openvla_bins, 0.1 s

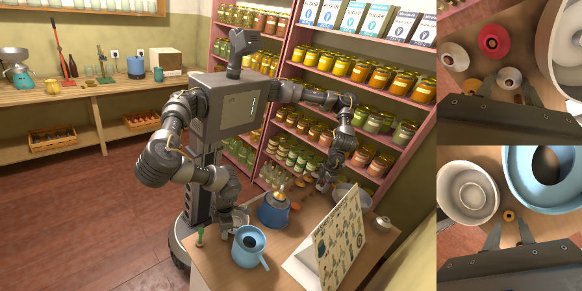R 21 339 896, 0 82 57, 19 56 -81, 35. L 553 221 1216, -10 83 55, 7 56 -83, 53. Base. Camera 1685, 11 -83 -55

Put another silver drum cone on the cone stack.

128 128 128 128 128 128 81 128 124 125 128 128 128 117 128 128 128
